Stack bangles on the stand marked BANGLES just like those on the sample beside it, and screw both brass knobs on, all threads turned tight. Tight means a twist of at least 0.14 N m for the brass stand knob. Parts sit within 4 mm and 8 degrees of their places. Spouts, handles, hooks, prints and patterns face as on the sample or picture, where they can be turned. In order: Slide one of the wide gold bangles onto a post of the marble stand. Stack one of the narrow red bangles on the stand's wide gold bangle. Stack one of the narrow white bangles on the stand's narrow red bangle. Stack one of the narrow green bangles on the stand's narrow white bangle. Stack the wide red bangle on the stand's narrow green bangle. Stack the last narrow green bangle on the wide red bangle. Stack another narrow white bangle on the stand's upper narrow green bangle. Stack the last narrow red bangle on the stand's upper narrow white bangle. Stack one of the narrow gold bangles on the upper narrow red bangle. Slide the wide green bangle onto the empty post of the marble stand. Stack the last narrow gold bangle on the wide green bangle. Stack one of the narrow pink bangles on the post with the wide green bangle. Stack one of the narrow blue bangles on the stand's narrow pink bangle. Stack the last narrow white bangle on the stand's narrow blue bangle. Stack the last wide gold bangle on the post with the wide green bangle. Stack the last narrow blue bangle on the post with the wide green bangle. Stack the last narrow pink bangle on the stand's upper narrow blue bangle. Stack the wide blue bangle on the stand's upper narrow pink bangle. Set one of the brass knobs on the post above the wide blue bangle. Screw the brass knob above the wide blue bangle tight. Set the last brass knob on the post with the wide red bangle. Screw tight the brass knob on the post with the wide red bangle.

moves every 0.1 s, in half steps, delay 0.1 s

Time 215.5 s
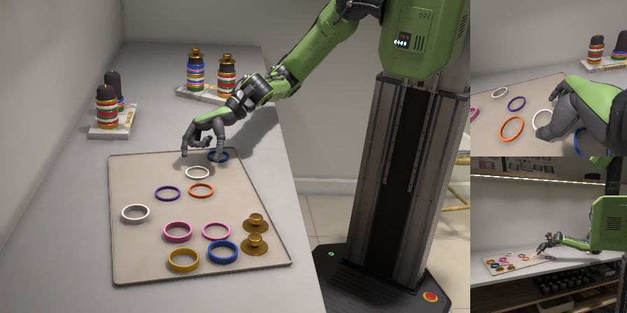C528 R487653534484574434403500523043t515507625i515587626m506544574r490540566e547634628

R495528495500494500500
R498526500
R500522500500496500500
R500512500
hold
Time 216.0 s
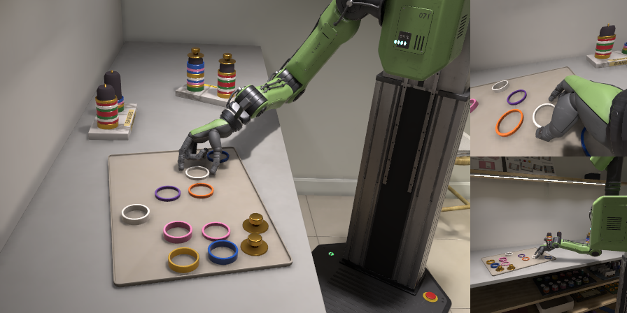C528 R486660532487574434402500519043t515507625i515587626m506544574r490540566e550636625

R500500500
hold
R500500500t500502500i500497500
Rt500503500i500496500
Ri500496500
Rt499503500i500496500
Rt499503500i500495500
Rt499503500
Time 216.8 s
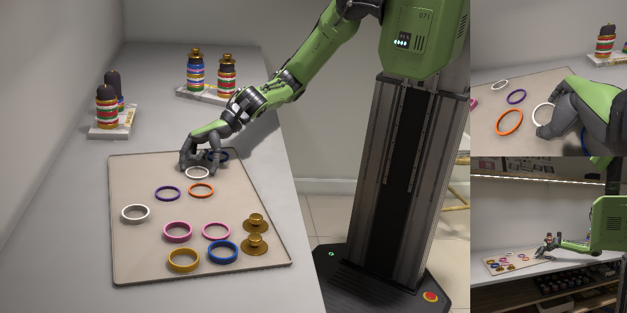C528 R486660532487574434402500519039t516509625i515583626m506544574r490540566e550636625

Rt500499500i500500499
Rt500501500i500498500m500500499r500500499
Rm500500498r500500498
Rt499502500m500500497
hold
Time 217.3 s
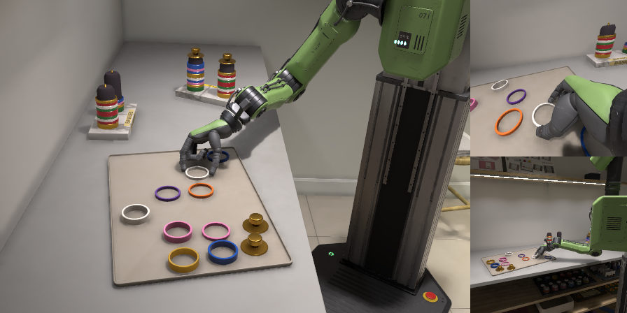C528 R486660532487574434402500519038t516509625i515581626m506544573r490540564e550636625

Rr500500499
Rm500500499
hold
Rt500503500
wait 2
R500482500500502500500
R498462501500508500500
R487446513499518498500
R473440529499526498500
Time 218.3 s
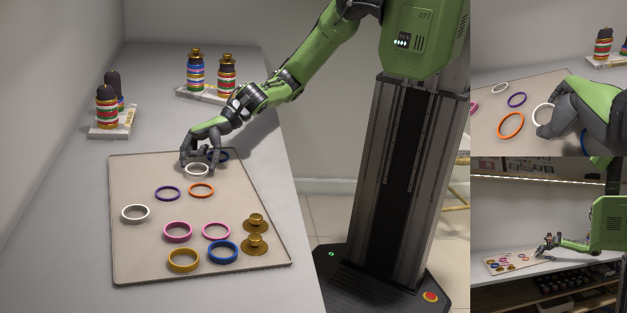C528 R486656532486574434402500521037t516510625i515581626m506544571r490540563e548636625

R459444542500532498500
R451452552502534499500
R450460556504536501500
R450464554504536501500
R450466554504536501500
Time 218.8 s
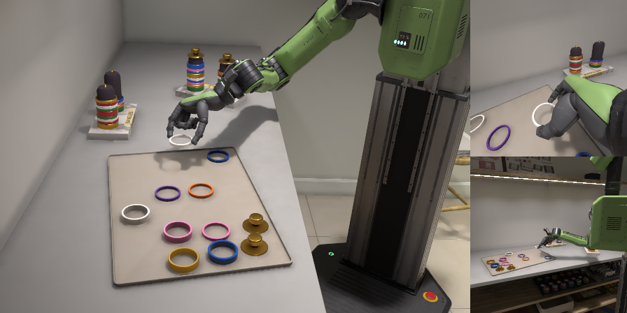C528 R474642544468574441413501549037t516510625i515581626m506544571r490540563e537627627

R450468556502536500500
R452470557501536502500
R454468557501536502500
R453468559501538502500
R453470559501536502500
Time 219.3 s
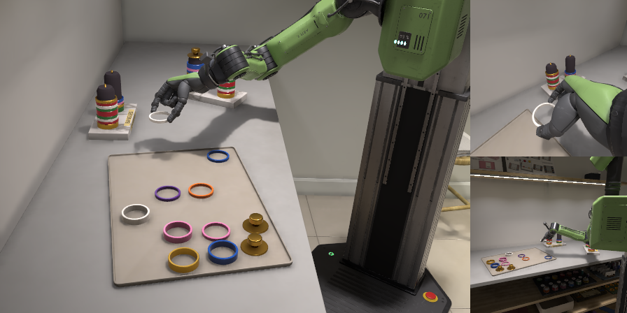C528 R460634560450575457435499576037t516510625i515581626m506544571r490540563e528619627

R453470559501536502500
R454470563501536502500
R454470565501536502500
R451470569501536504500
R448472572501536504500
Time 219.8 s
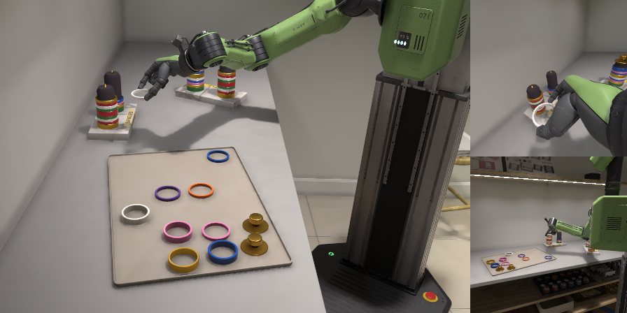C528 R447626577437574478464497593037t516510625i515581626m506544571r490540563e521612625

R445474577500536502500
R442478579500534500500
R442484583500532500500
R444492581498528500500
R449498576496522499500
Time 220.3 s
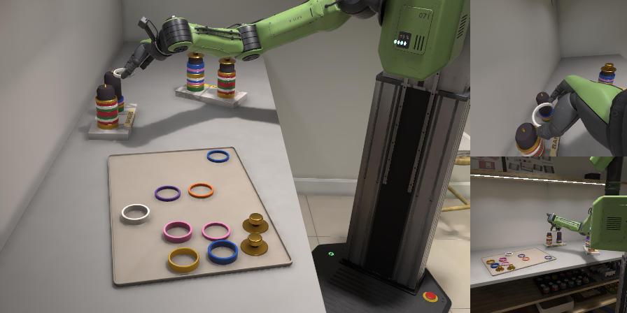C528 R431620599432573499496498600037t516510625i515581626m506544571r490540563e516604623

R462502559498516500500
R476502540498510501500
R489500520
hold
hold
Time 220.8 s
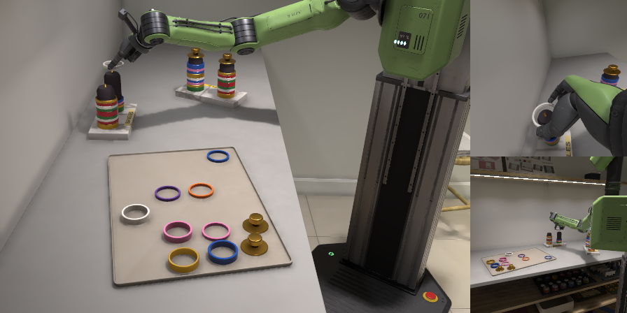C528 R422620613433574507510500599037t516510625i515581626m506544571r490540563e513599622

hold
hold
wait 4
R493508511500502500500
R487516520
R490522518
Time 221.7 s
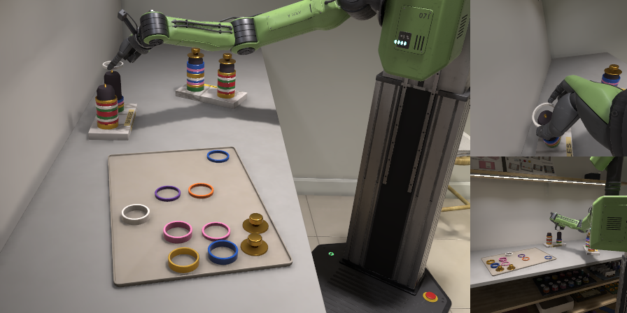C528 R421621615433574507511500599037t516510625i515581626m506544571r490540563e513599622

R494526509500500498500
R500526502500498498500
R500524500
R500524500500498500500
R500528500500498500500
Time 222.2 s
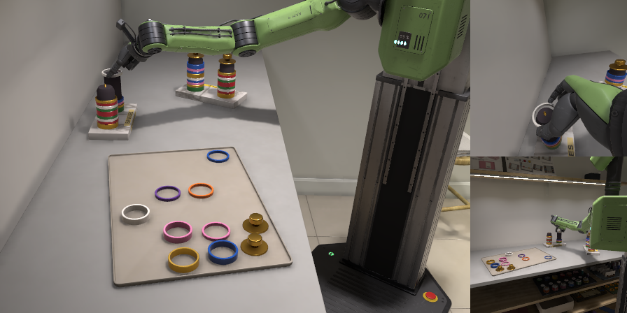C528 R420628617433574507510500600037t516510625i515581626m506544571r490540563e514601622

R500538500500496500500
R502548500500494500500
R500552500500492500500
R500552500500490500500
R500544500500492500500
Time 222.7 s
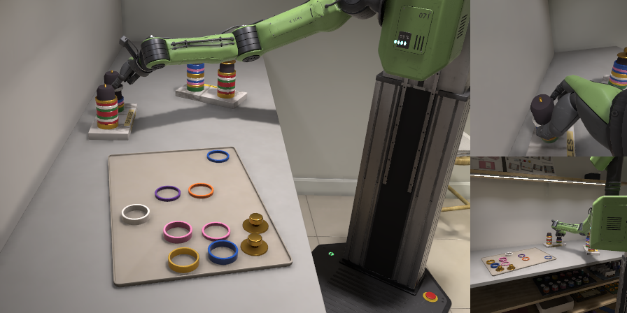C528 R419640617433574503504500600037t516510625i515581626m506544571r490540563e516605623

R502532500500494500500
R500516500
hold
hold
Rt499501500
Rt500501500i500499500
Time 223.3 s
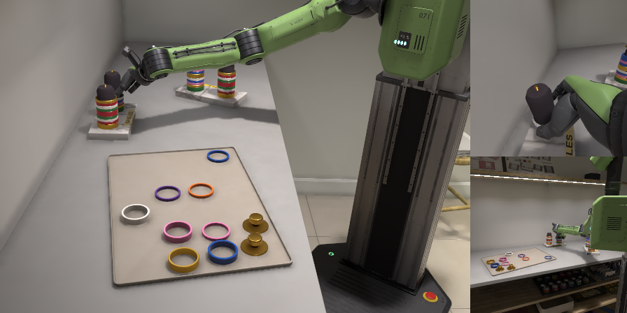C528 R420646617433574500501500600037t515510625i515581626m506544571r490540563e518607624

Rt500499500i500501500
Rt500498500i500503500
Rt500496500i500504500
Rt500496500i500506500
Rt500498500m500500502r500500502
Rm500500503
Rr500500502
hold
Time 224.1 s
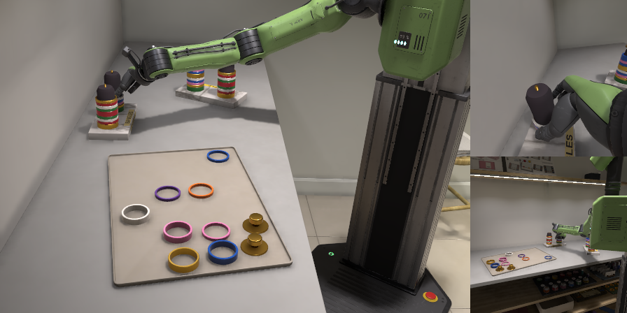C528 R420646617433574500501500600045t515506625i515588626m506544573r490540565e518607623

Rm500500501r500500501
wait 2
R511490498500506500500t500501500i500499500
R521480497500512500500m500500498r500500498
R531472497500518500500m499500500r500499500
R536468496500522500500t500501500i500499500m500500499r500500499
R537468492503516497500m500500501r500500501
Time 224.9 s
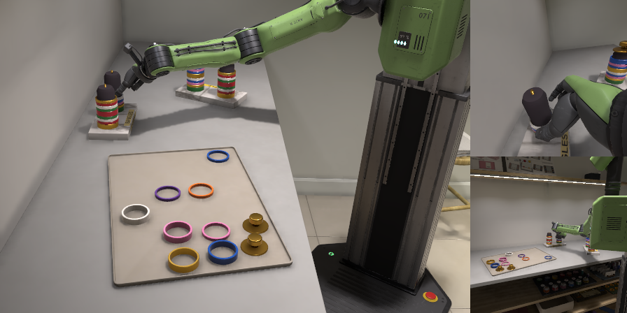C528 R424642617433574506509500600044t516506625i515587626m506544573r490540565e518607624

R536470486507508489500i500499500m500500499r500501499
R536478467508494481500t500498500i500501500m500500501r500500501
R535484447507482477500t500499500
R533492430504474476500
R532496417499470479500
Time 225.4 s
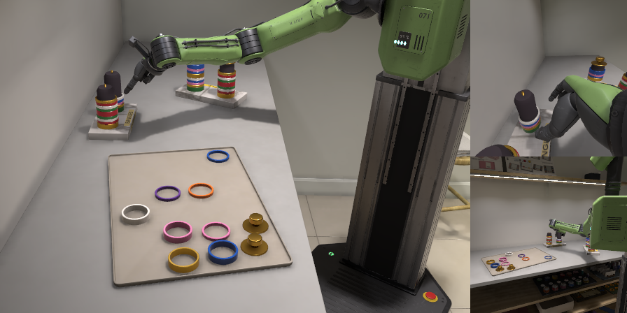C528 R434635609443581511510493599045t515506625i515587626m506543574r490540566e517607623

R529502410496470481500
R527504410493468484500
R524504407493466486500
R524504405491466488500
R525504403490468489500
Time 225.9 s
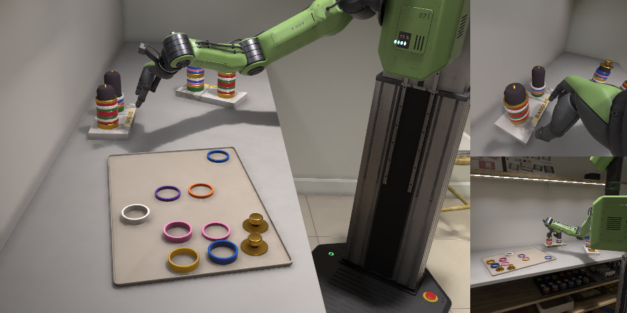C528 R442636585457590493479497598045t515506625i515587626m506544574r490540566e519613614

R525506401490466491500
R525506401489466493500
R525506401489466493500
R526506399489466495500
R528506398489466495500
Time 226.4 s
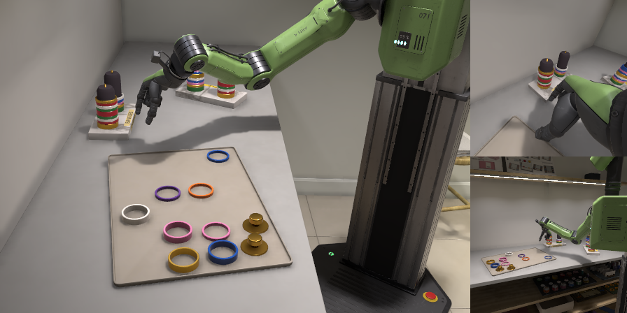C528 R450637558470591473449509586045t515506625i515587626m506544574r490540566e522619602

R528506398488466497500
R528506398488466499500
R530506398488466499500
R530506398490466500500
R530504398489466502500
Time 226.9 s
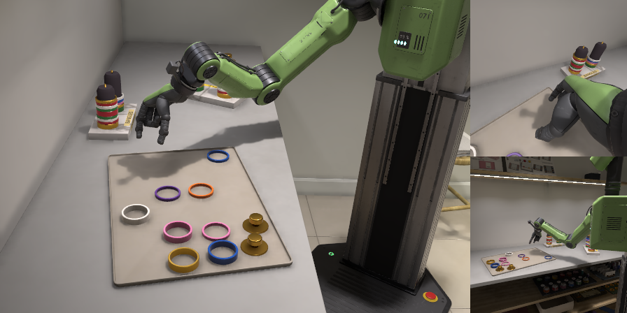C528 R458639529484588455425518564045t515506625i515587626m506544574r490540566e527624587

R532504399487468503500
R534504399487468503500
R534504399488468506500
R536504400488470507500
R536506400488470507500
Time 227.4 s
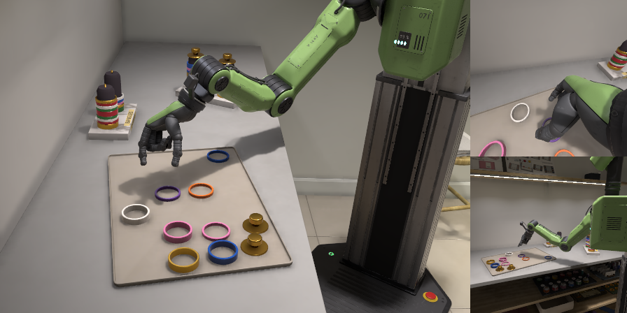C528 R467640501497583444409521535045t515506625i515587626m506544574r490540566e534626573

R538506400488470509500
R540508400488472509500
R539508402487472511500
R539510404489472514500
R537518412490472516500
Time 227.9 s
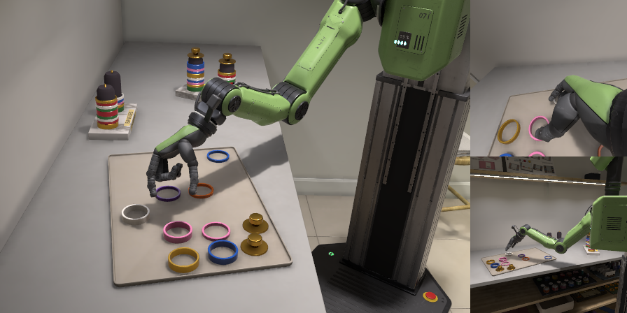C528 R477641476507577436402516509045t515506625i515587626m506544574r490540566e543625559

R532524425492476519500
R522526452494482515500
R510522476498488510500
R504512491499494506500
R500504498500498502500
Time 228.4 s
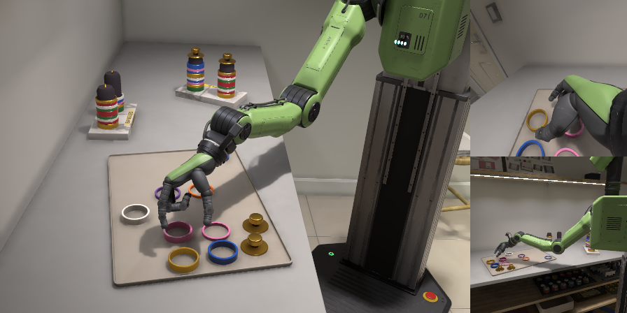C528 R485647457511574433401501485045t515506625i515587626m506544574r490540566e548623552

hold
hold
R500500500
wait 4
R498500500
hold
hold
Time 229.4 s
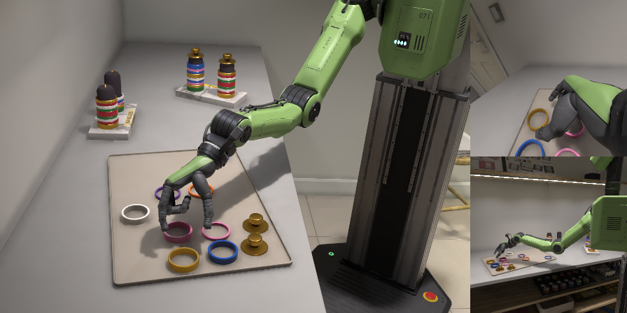C528 R485648456511574433401500485045t515506625i515587626m506544574r490540566e548623552

hold
R498502489502498500500
R497506479504496501500
R496510472506494501500
R496514472508494502500
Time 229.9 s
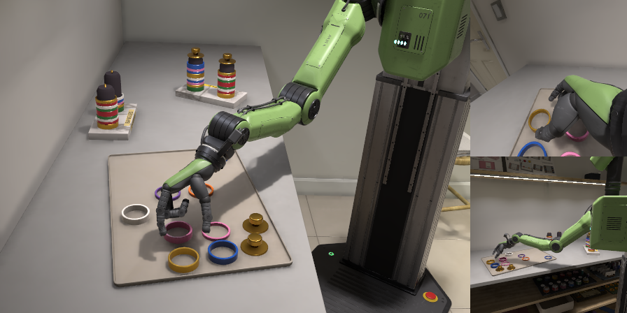C528 R484649453512575435402500482045t515506625i515587626m506544574r490540566e547621550

R495514476508492502500
R494514480508494502500
R495516485508494502500
R499518487508494502500
R499518494506494501500
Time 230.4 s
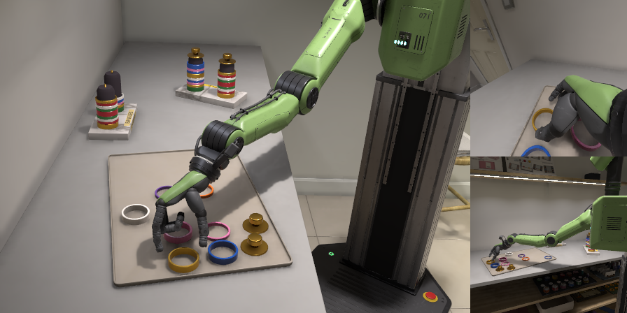C528 R484654448514580442403500476045t515506625i515587626m506544574r490540566e544611542

R500518498
R500518502
R500518502500500500500
R500514500
R500510500
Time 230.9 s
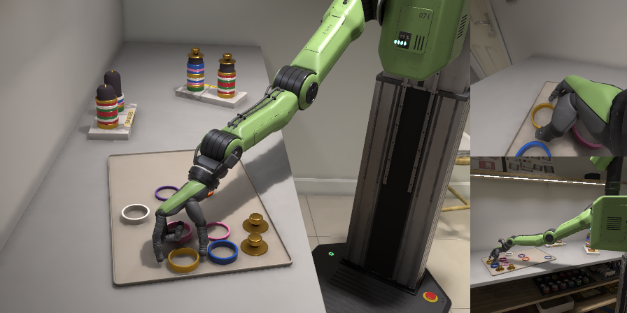C528 R484659447515581444403500474045t515506625i515587626m506544574r490540566e543607540

R500506500
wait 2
Rt500502500i500497500
Rt500503500
Ri500496500
Rt500503500i500496500
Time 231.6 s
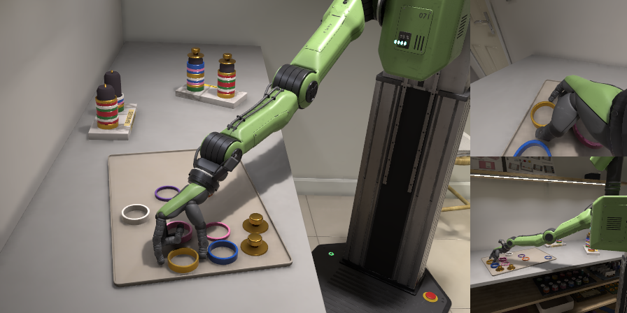C528 R484660447515581444403500474042t515507625i515585626m506544574r490540566e542606540

Rt500503500i500496500
Ri500496500
Rt500503500i500495500
Rt500502500i500497500m500500499
Rt500503500i501497500m500500497r500500497
Rt500505499i501496499
Rm500500497r500500497
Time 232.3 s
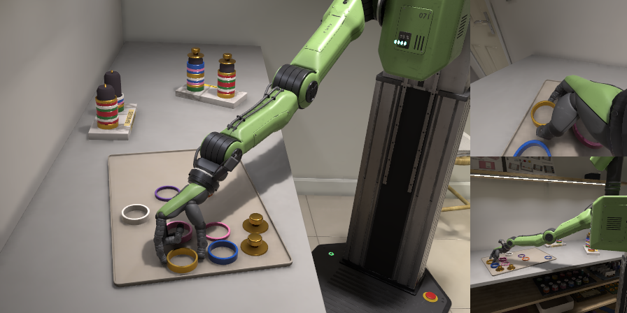C528 R484660447515581444403500474037t515510625i515580626m506544573r490540565e542606540

Rm500500497r500501498
hold
R500498500
hold
hold
hold
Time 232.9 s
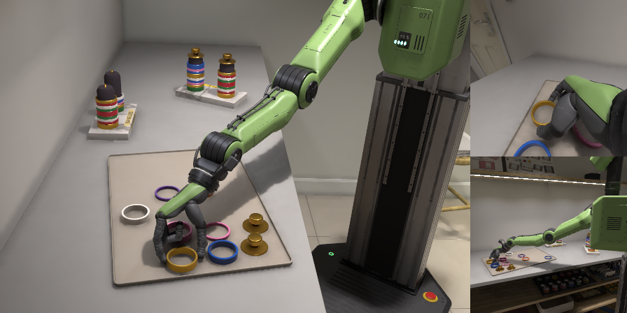C528 R484660447515581444403500474037t515510624i516580625m506544569r490541562e542606540

R500488500
R500474502
R494460509500504498500
R487454522499508498500
R473454547497514497500
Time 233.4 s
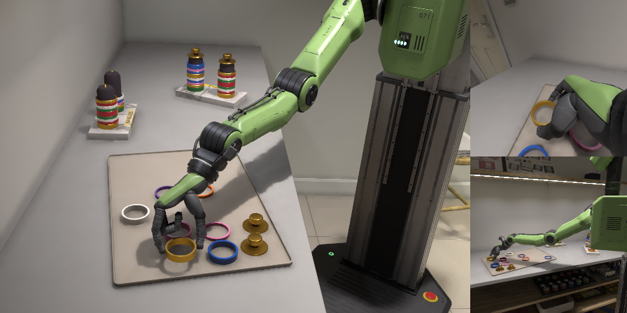C528 R482653449515581443403501476037t515510624i516580625m506544569r490541562e543609541

R458458572499520496500
R453462586501522496500
R452466591501522496500
R454470592502524499500
R454470592502524499500
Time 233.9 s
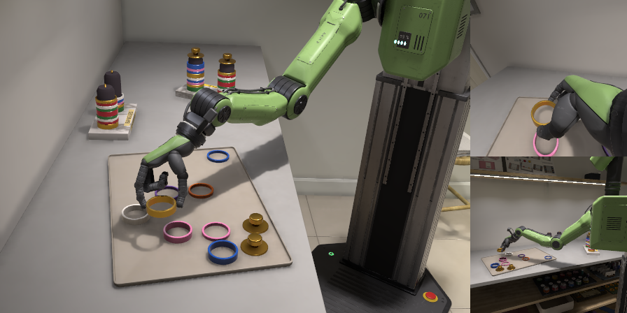C528 R470642470505580441400504496037t515510624i516580625m506544569r490541562e540619554

R453472594502524499500
R455474596502526500500
R457474597502526500500
R459474597504528499500
R459474597504528499500
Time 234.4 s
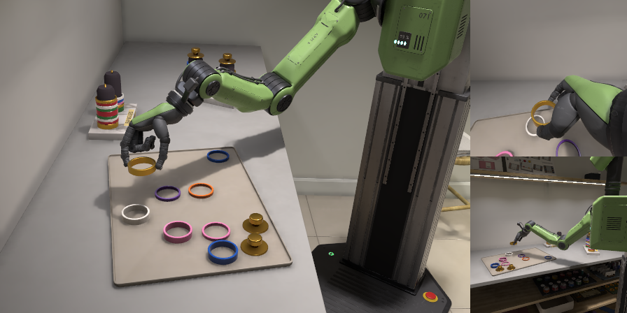C528 R458635496492582443402504520037t515510624i516580625m506544569r490541562e533623570

R461474598502530500500
R461474598502530500500
R462476600504532499500
R462474600502534499500t501504500i499495500m500500499r500500499
R465474599502534500500
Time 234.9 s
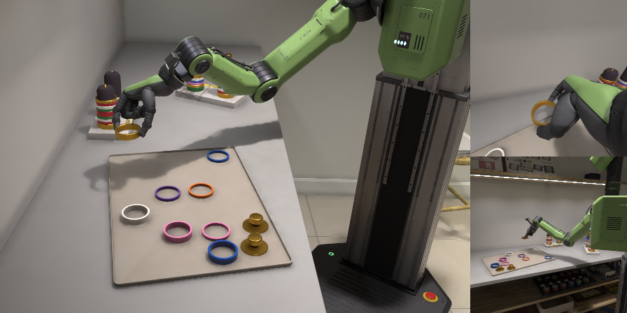C528 R446628523476583450412504548037t515510624i516580625m506544569r490541562e525621585

R465476599502534500500
R466476601502536500500
R468476599502536500500
R471478598502536500500
R471478598502538500500
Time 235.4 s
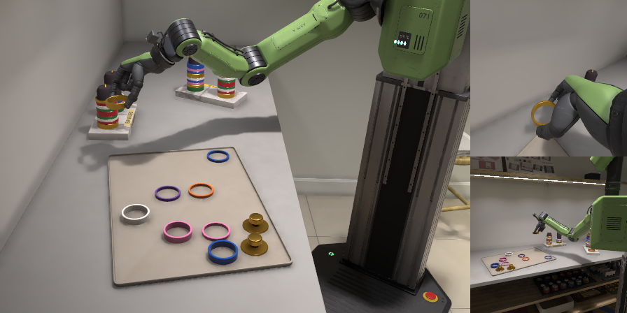C528 R437622548461583460431502572037t516510624i514580625m506544568r490541561e518614599

R473480596501538502500
R474482595501536502500
R476486595501536502500
R478490595501538502500
R480494596500538500500
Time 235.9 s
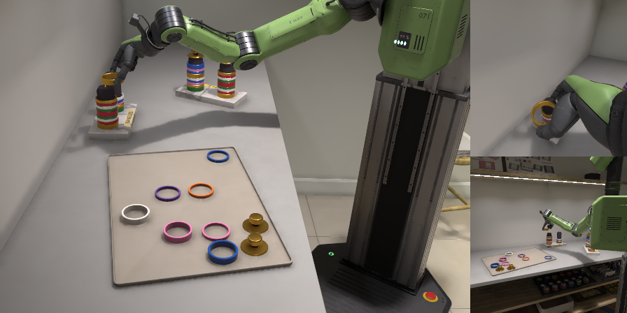C528 R428617577448583479464501593037t516510624i514580625m506544568r490541561e514606609

R480500596500538500500t499505500i501496500
R480504596501536502500
R482510594501536502500
R487512589500534502500
R492510570501526502500
